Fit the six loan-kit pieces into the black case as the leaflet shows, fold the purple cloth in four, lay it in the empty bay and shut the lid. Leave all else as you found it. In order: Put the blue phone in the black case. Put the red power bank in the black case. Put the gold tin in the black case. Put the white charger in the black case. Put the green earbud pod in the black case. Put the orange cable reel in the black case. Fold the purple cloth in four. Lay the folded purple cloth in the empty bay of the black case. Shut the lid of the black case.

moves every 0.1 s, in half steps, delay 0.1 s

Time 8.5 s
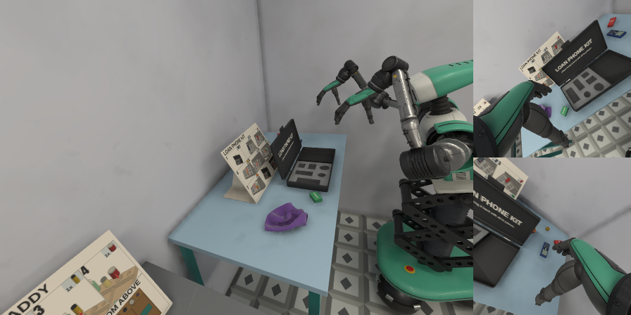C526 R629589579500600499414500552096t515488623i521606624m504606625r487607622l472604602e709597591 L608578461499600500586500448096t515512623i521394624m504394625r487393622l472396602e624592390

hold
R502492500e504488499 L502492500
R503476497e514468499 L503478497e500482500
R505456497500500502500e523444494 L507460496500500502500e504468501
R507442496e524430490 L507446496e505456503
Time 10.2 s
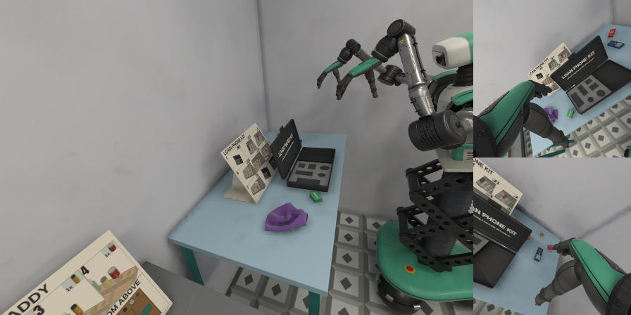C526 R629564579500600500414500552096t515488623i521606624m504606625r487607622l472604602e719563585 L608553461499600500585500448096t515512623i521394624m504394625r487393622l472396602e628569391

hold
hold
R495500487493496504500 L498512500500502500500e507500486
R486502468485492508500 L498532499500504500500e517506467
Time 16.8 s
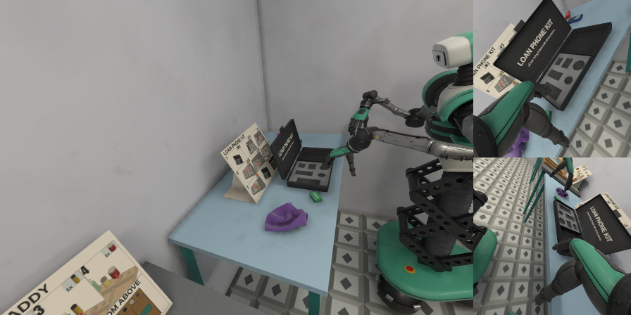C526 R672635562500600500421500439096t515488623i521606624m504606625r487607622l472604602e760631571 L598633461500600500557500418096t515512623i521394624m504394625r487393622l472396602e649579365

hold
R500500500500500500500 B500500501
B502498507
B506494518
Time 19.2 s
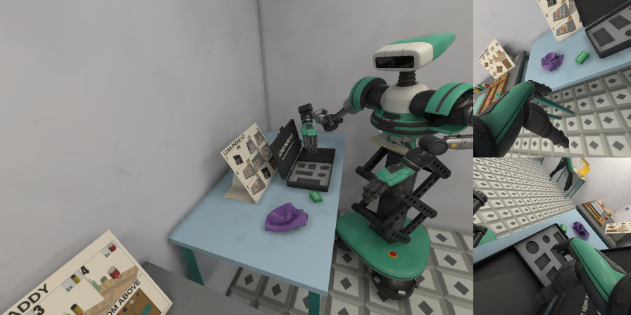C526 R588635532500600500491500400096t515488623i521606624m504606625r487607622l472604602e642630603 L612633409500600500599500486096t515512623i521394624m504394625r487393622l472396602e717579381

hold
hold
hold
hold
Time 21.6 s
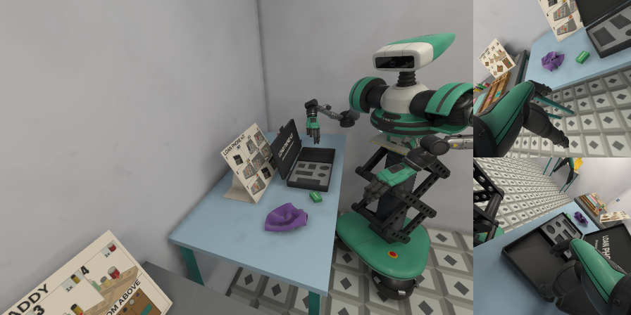C526 R606638567499600499479499402070t515505625i524590626m506590625r490540566l479539559e675631612 L612633409500600500599500486096t515512623i521394624m504394625r487393622l472396602e718579382

R549502614503510497500m500501500e591452517
R543502615501510498500e577456512
R529504618501510498500e555454515
R507506620502512500500e525464517
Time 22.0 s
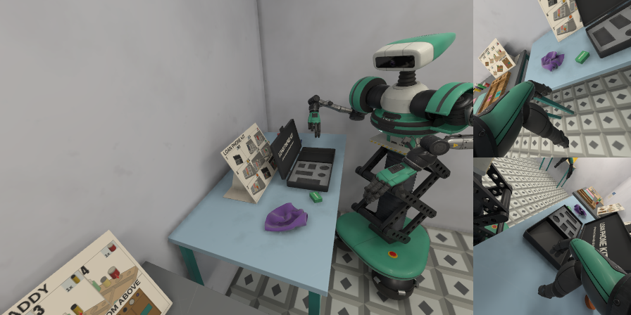C526 R615639590500600499473499404074t515503625i524591626m506591625r490540566l479539559e693623614 L613633409500600500599500486096t515512623i521394624m504394625r487393622l472396602e718579382

R470508610502512500500
R437512596500512500500
R410514578502510500500
R398516564502510500500
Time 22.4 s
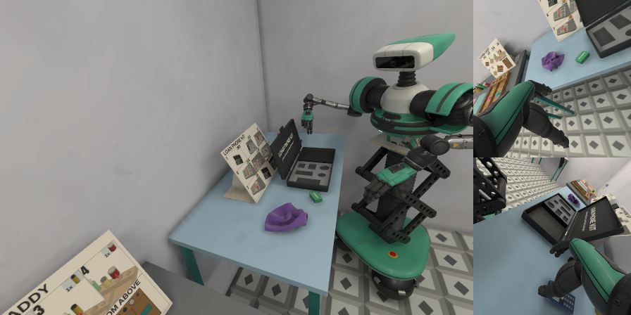C526 R608640611500600499465499406074t515503625i524591626m506591625r490540566l479539559e692618619 L613633409500600500599500486096t515512623i521394624m504394625r487393622l472396602e718579382

R400514553502508500500
R413512546502508500500
R434508535e445470518
R458506523500504502500e466478511
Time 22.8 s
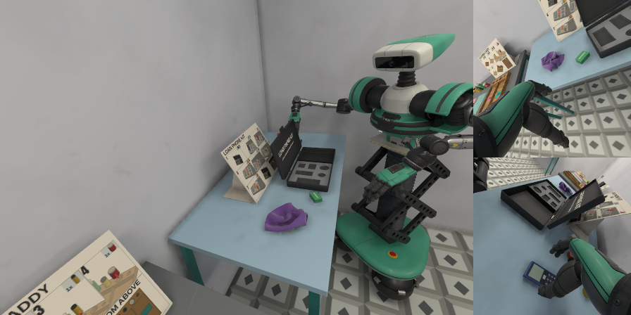C526 R589643621501600500460500408074t515503625i524591626m506591625r490540566l479539559e675612625 L612633409500600500599500486096t515512623i521394624m504394625r487393622l472396602e718579382

R478502512
hold
hold
hold
hold
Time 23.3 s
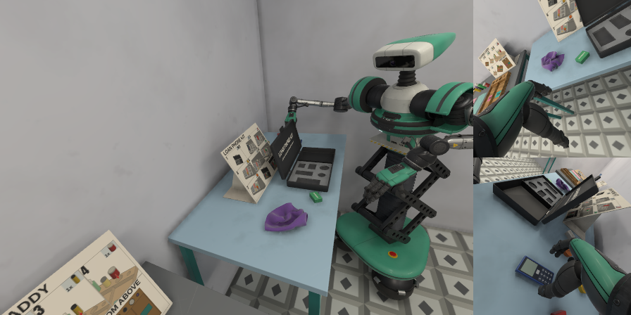C526 R585643623500600500459500409074t515503625i524591626m506591625r490540566l479539559e670609627 L613633409500600500599500486096t515512623i521394624m504394625r487393622l472396602e718579382

R500510498
R500526498
R497546497
R497560495
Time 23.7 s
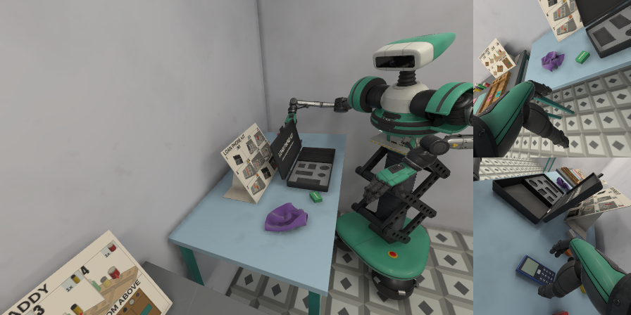C526 R585647623500600500459500409074t515503625i524591626m506591625r490540566l479539559e671610626 L613633409500600500599500486096t515512623i521394624m504394625r487393622l472396602e718579382

R497566495500498500500
R499564496
R500550498
R500534498
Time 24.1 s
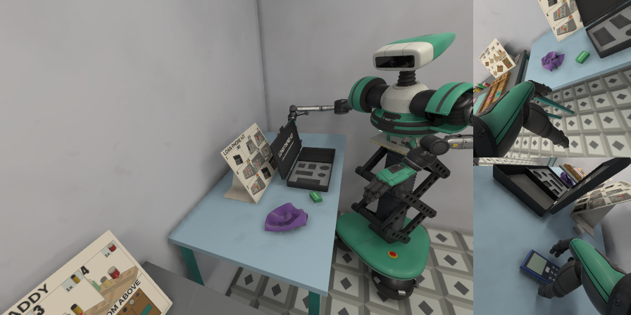C526 R584660622501600500460500408074t515503625i524591626m506591625r490540566l479539559e670613625 L612633409500600500599500486096t515512623i521394624m504394625r487393622l472396602e718579382

R500518500
Re503496503
hold
Rm500502501
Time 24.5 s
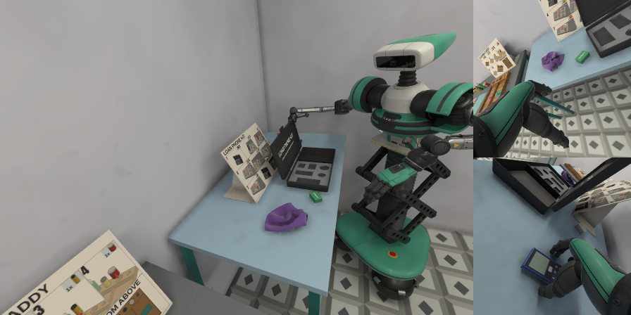C526 R584662622500600500460499408073t515502625i524591626m506590625r490540566l479539559e670613625 L613633408500600500599500486096t515512623i521394624m504394625r487393622l472396602e718579382

hold
hold
R505502503t500501500i500498500m500498501
R507496504t500507500i500492500m500491501
R505496505t500511500i500489500m500488501
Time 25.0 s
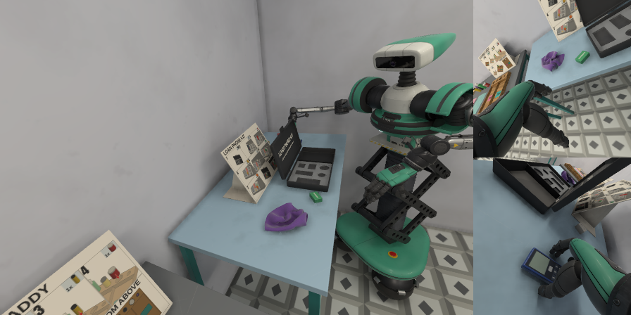C526 R584662622500600499460499408072t515503625i524590626m506591625r490540566l479539559e671613625 L613633408500600500599500486096t515512623i521394624m504394625r487393622l472396602e718579382

Rt500510500i500489500m500488500
Rt500510500i500489500m500488500
Rt500509500i500495500m500494500
R500498500t500504500i500494500m500495500
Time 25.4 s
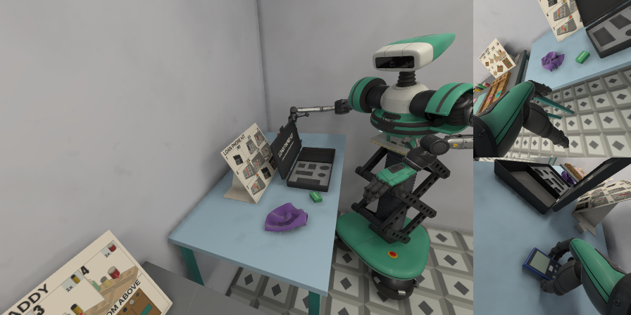C526 R585661623500600500460500409046t515515625i524576626m506575626r490540566l479539559e671613625 L613633409500600500599500486096t515512623i521394624m504394625r487393622l472396602e718579382

Rt500506499i499496499m500496498r500500499
R500496500t501522495i499488498m500488496r500500497l500500498
R500490500t503538488i498482495m499482493
R500480500t504540487i498481495m499481493r500500497l501500497
R500472500t504540486i498478494m499478492r500500497
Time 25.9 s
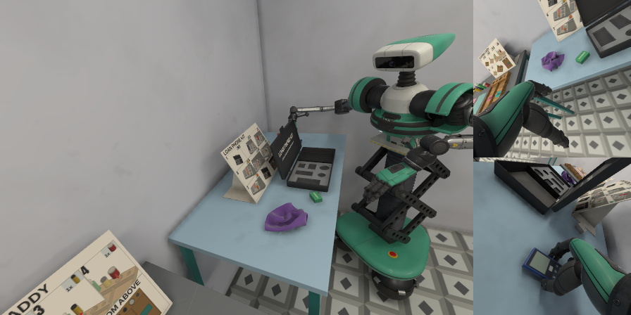C526 R585661623500600500460500408042t515517624i524574625m506574625r490540564l479539558e671613625 L612633409500600500599500486096t515512623i521394624m504394625r487393622l472396602e718579382

R500466500t503537488i498479495m500479493r500500497l501501498
R500462500t502534490i498481496m500481494r500500497l500500498
R500466500t502529492i499484496m499484495r500500497l500500498
R500472500t501525494i499487497m499486496l500500498
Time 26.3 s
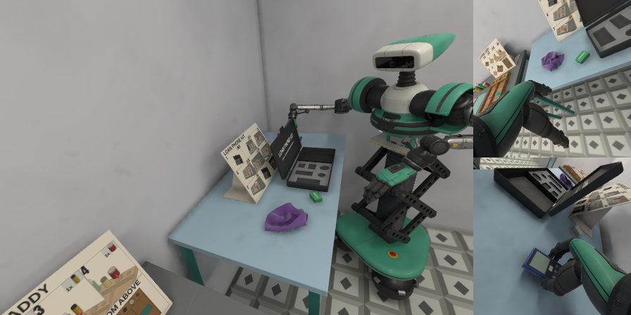C526 R585654623500600500460500408042t515517624i524573626m507573625r490540561l479540555e671612626 L612633409500600500599500486096t515512623i521394624m504394625r487393622l472396602e718579382

R500484500t501520496i499489498m499488497r500501497l500501498
Rt501518497i499491499m500490498l500501498
Rt501517497i499492498m500491497
Ri499492498m500491497r500501499l500501499
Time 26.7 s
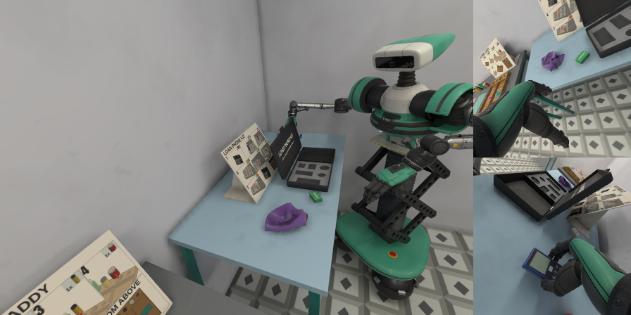C526 R585651623500600500460500408043t515515624i524573626m506573626r490541557l479540552e671611626 L612633409500600500599500486096t515512623i521394624m504394625r487393622l472396602e718579382

R500496500t501521496i499491498m499490497
R500482500t502526494i499488497m499487496r500501499l500501499
R503466495t502530493i499486497m499485495r499501499
R519454475500502500500r499502499
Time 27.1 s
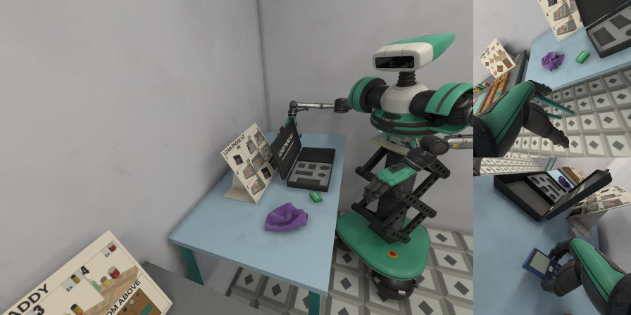C526 R585650623500600500460500408043t515516624i524573625m506573626r490542557l478541551e671611626 L612633409500600500599500486096t515512623i521394624m504394625r487393622l472396602e718579382

R539454449t502531493m500485495
R559468422500498500500t502530493e560520485
R569482403500496500500e567522479
R568492391500494500500t502527494m499486496
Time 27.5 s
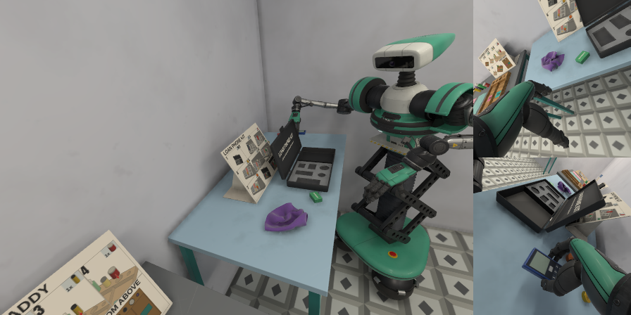C526 R591642614500600500459500409042t515516624i524573625m506573626r490543556l478542551e678613625 L612633409500600500599500486096t515512623i521394624m504394625r487393622l472396602e718579382

R558496383498494500500t502526494i498488498m499487496
R542500376498494499500
R526502372498496499500t502524495m500488496
R507504369498496499500e485498506
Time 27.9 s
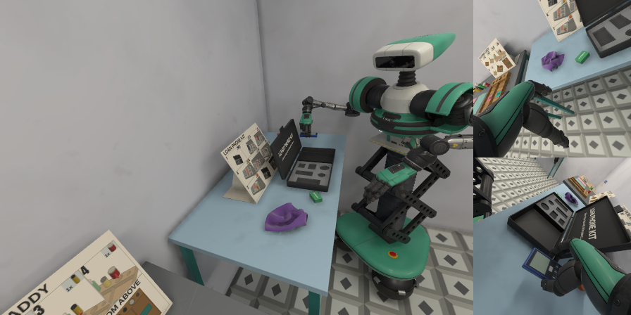C526 R604641591500600501463500407042t515516624i523573626m506573626r490543556l478542551e688618620 L613633409500600500599500486096t515512623i521394624m504394625r487393622l472396602e718579382

R490506369t501523495i499489497e459488518
R476506370i499489498e431478527
R466504372
R457502375t501525495
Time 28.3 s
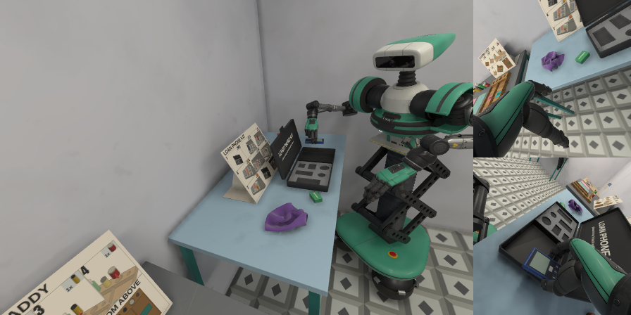C526 R603642564501600500465501406042t515515624i523573625m506573626r490543556l478542551e681616623 L613633409500600499599500486096t515512623i521394624m504394625r487393622l472396602e718579382

R452502382
R463502416
R476500452e436440509
R485500471
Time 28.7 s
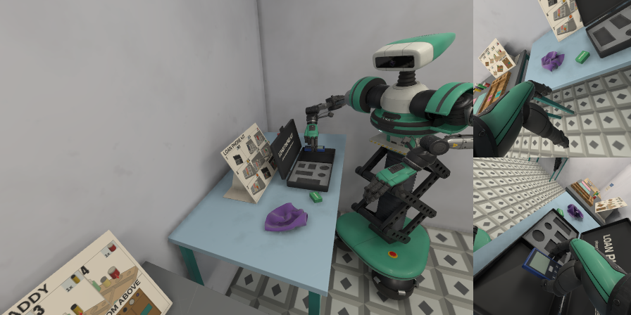C526 R595643542501600501465501406042t515516624i523573626m507573626r490543556l478542551e656603628 L612633408500600499599500486096t515512623i521394624m504394625r487393622l472396602e718579382

R487500470e457450500
R487500472e458446498
R484500477e466466494
R482502478t502524495e473504490
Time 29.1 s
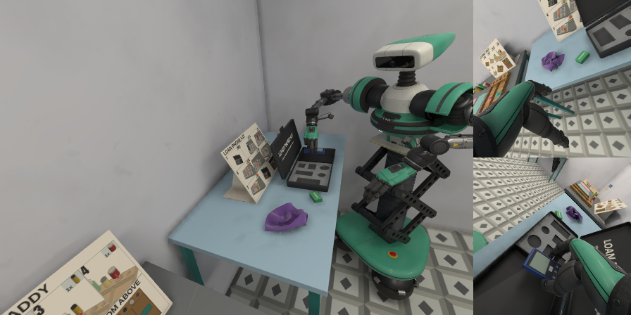C526 R593643536501600500465500406042t515516624i523573626m507573626r490543556l478542551e647592628 L613633409500600499599500486096t515512623i521394624m504394625r487393622l472396602e718579382

R483500473e475536483
R483500465e473564474
R469502442500502502500
R456504414500504502500
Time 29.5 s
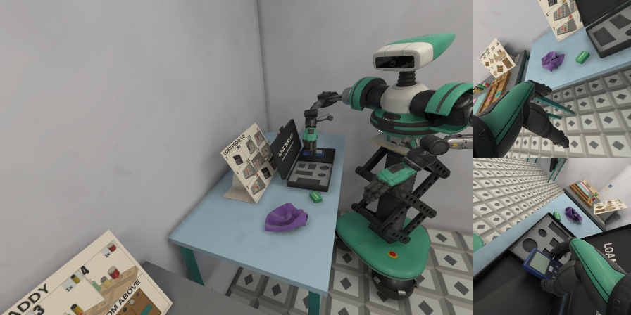C526 R589643531501600500464500407042t516516624i523573626m507573626r490543556l478542551e641597624 L612633409500600499599500486096t515512623i521394624m504394625r487393622l472396602e718579382

R447504394500504500500
R443504384500506500500
R442508382500508502500
R445512384500510502500
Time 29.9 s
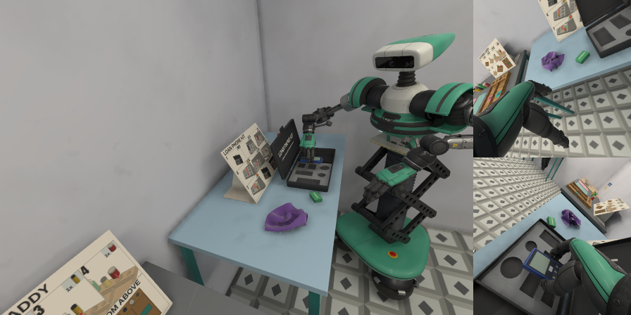C526 R579644511501600500461501408042t516516624i523573626m507573626r490543556l478542551e627619603 L612633409500600499599500486096t515512623i521394624m504394625r487393622l472396602e718579382

R448522391499512502500
R453530402499510502500
R468538436499508502500
R485538471
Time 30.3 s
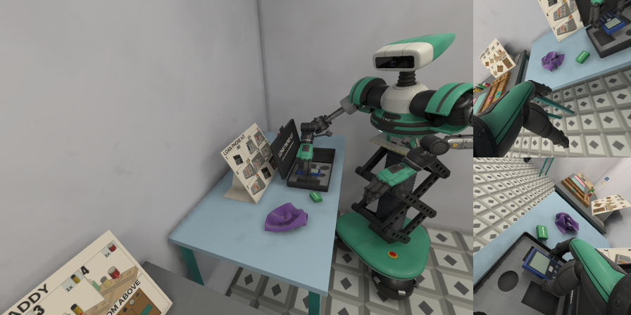C526 R569648488501600501455501410042t516516624i523573626m507573626r490543556l478542551e617624581 L612633408500600499599500486096t515512623i521394624m504394625r487393622l472396602e718579382

R495528495
hold
hold
hold
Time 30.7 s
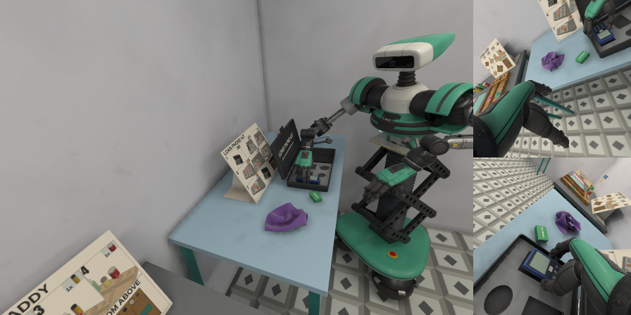C526 R567654484500600500454500411043t516516624i523573626m507573626r490543556l478542551e617626577 L612633409500600500599500486096t515512623i521394624m504394625r487393622l472396602e718579382

hold
hold
hold
R503506503487498505500
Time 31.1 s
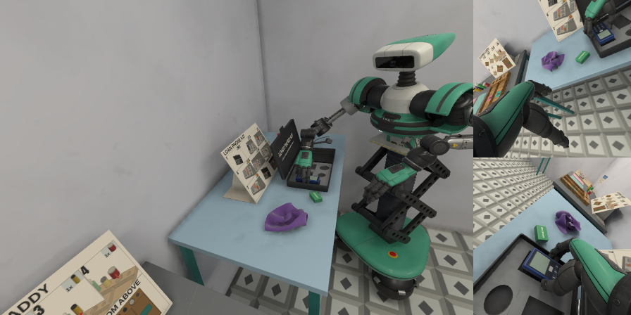C526 R567654484500600500454500411043t516516624i523573626m507573626r490543556l478542551e617626577 L612633409500600500599500486096t515512623i521394624m504394625r487393622l472396602e718579382

R506512507478496510500
R506516507482496509500
R503514503
hold
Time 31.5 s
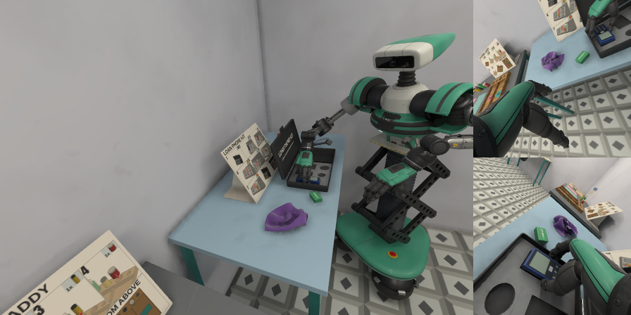C526 R567655485495599489456488411042t516516624i523573626m507573625r490543556l478542551e621628582 L613633409500600500599500486096t515512623i521394624m504394625r487393622l472396602e718579382

hold
Rt501525495i499487497m499487496
hold
hold
R500506500
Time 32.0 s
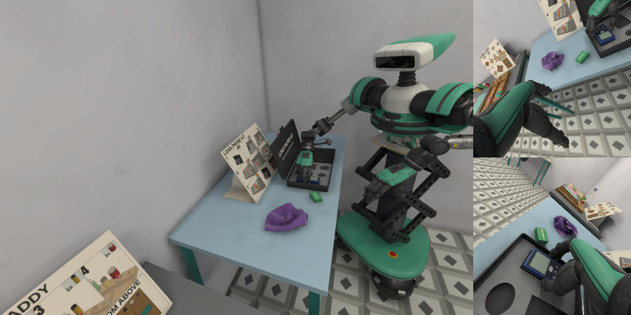C526 R568655485495599489456488411042t515516624i524573626m506573625r490543556l478542551e621628582 L613633409500600500599500486096t515512623i521394624m504394625r487393622l472396602e718579382

R498500500t501526494
R498494500
R498488500
R500488500
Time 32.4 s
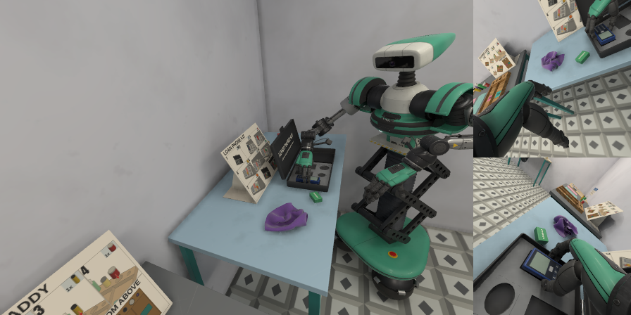C526 R567655485496599489456488411042t515516624i524573626m506573625r490543556l478542551e621628582 L612633409500600500599500486096t515512623i521394624m504394625r487393622l472396602e718579382

hold
hold
hold
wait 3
R502504501496502499500
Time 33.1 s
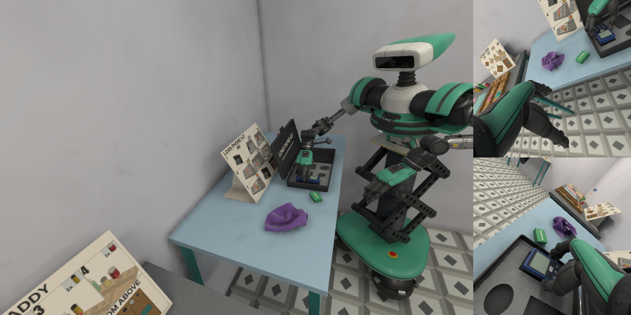C526 R567654485495599489456488411042t515516624i524573626m506573625r490543556l478542551e621628582 L612633409500600500599500486096t515512623i521394624m504394625r487393622l472396602e718579382

R502510501494504499500t502525495i499488497
R502516501
R500514500
hold
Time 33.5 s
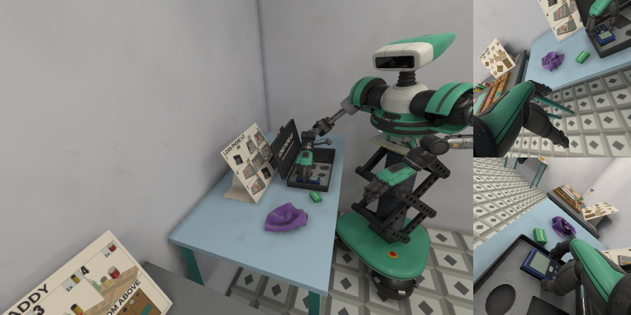C526 R567655485495599486454485412042t515516624i524573625m506573625r490543556l478542551e622629583 L613633409500600500599500486096t515512623i521394624m504394625r487393622l472396602e718579382

R500514500500500500500
hold
Rt502527494i499487497
Rm500486496
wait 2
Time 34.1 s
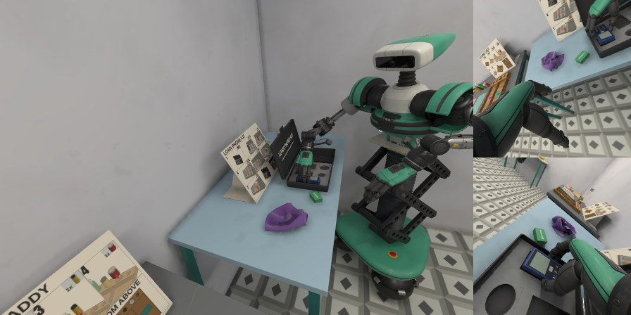C526 R567655485495599486454486412042t515516624i524573625m506573625r490543556l478542551e622629583 L613633409500600500599500486096t515512623i521394624m504394625r487393622l472396602e718579382

R502506500
R502500500
R500494498
R500488500
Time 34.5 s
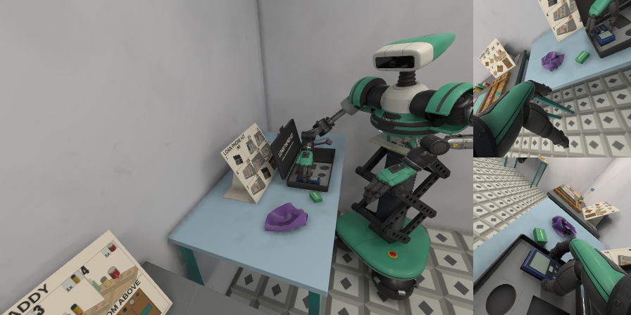C526 R568655485495599487454486412042t515516624i524573625m507573626r490543556l478542551e622629583 L613633409500600500599500486096t515512623i521394624m504394625r487393622l472396602e718579382

R500488500t502526495i499488498m499487496
hold
Rt503525495
Rt503524495i499489497
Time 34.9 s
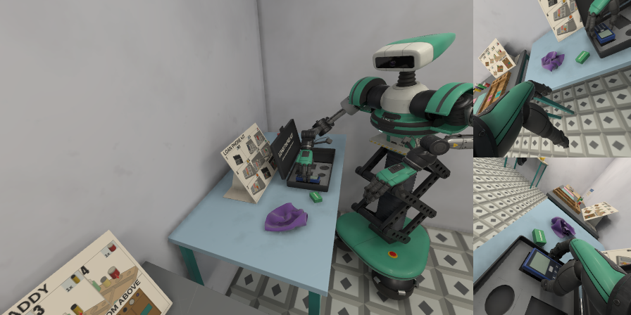C526 R567654485495599486454485412042t515516624i524573626m506573626r490543556l478542551e622629583 L613633409500600500599500486096t515512623i521394624m504394625r487393622l472396602e718579382

R502498500t502523495m499488496
Rt501522496
Rt501523495i499489498
Rt501527494i499488498m500487496
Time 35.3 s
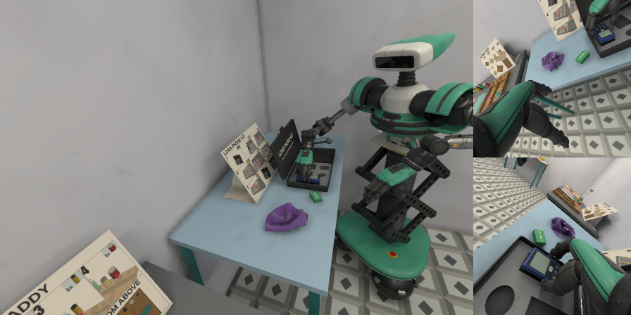C526 R568654485495599486454485412042t516515624i524573625m506573626r490543556l478542551e622629583 L612633409500600500599500486096t515512623i521394624m504394625r487393622l472396602e718579382

Rt502528494
Ri499487497
R500500500t501526494
R498506499500498502500t501525495i498488497
R498514499500494502500
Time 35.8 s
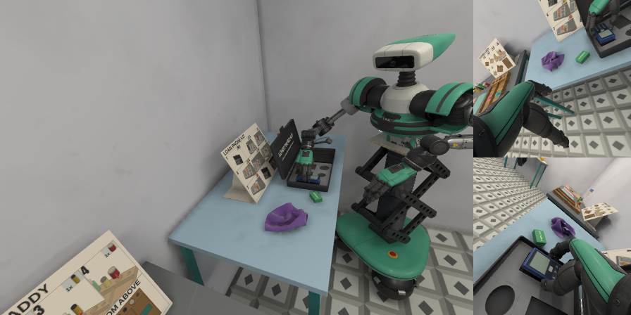C526 R568654485495599486454485412042t516515624i524573625m506573626r490543556l478542551e622629583 L612633409500600500599500486096t515512623i521394624m504394625r487393622l472396602e718579382

R500516498
R500514500
R500516500
hold
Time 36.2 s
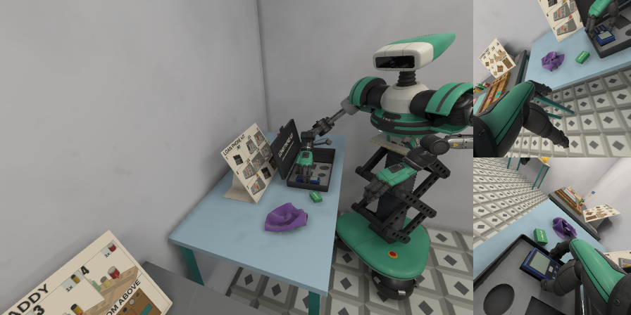C526 R567655484495599486457485411042t516515624i524573625m506573626r490543556l478542551e622629583 L613633409500600500599500486096t515512623i521394624m504394625r487393622l472396602e718579382

hold
R500516500500500500500
Rt501526495
hold
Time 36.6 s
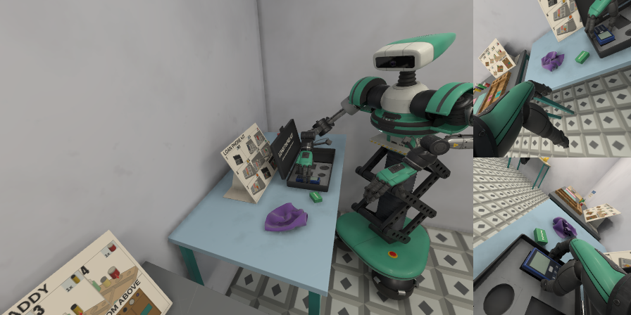C526 R567655484495599487457486411042t516515624i524573625m506573626r490543556l478542551e622629583 L613633409500600500599500486096t515512623i521394624m504394625r487393622l472396602e718579382

hold
R500508502
R500502502
R498494500
R498490500
R500488502t502527494
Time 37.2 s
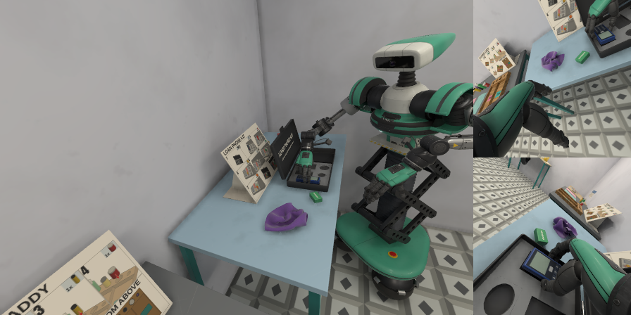C526 R567655484495599487457486411042t515515624i523573625m506573626r490543556l478542551e622629583 L612633408500600500599500486096t515512623i521394624m504394625r487393622l472396602e718579382

R502494501
hold
hold
hold
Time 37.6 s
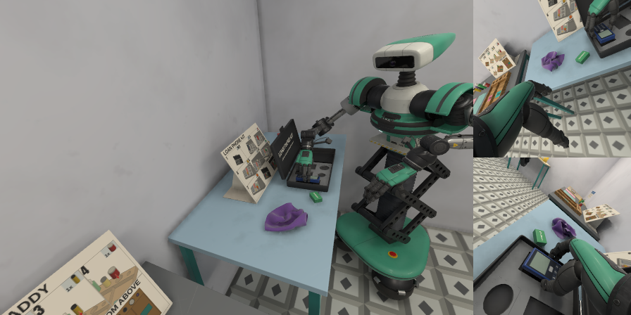C526 R567654485495599486457485411042t515515624i523573625m506573626r490543556l478542551e622628583 L612633409500600500599500486096t515512623i521394624m504394625r487393622l472396602e718579382

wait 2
R500502500504500499500t501521496i500491498m499490496
R500504502507500496500t501516498i500493499m499492498
Rt501513498i500494499m500493498
Rt500511499i500495500m500494499
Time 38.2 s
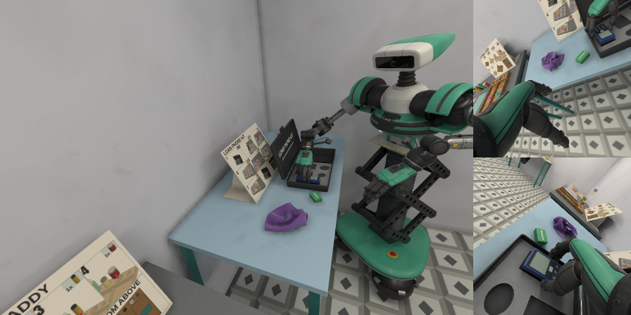C526 R567655485496599489457489411043t515515625i524573625m506573626r490543556l478542551e621628582 L612633409500600500599500486096t515512623i521394624m504394625r487393622l472396602e718579382

Rt500510499i500496500m500495499
Rt500509499
Rt500508499i500497499r500499501l501500501
Rr500499502l501499502
